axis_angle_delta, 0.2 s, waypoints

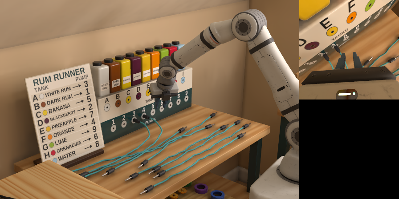R 688 -49 119, 38 -30 -87, -62 -79 0, 23. Base. Camera -349 1429 799, 56 -76 -34, -80 -59 -1

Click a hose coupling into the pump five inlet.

position: -2.6 -1.3 -0.3; rotation: -0.02 -0.01 -1.00 20.1
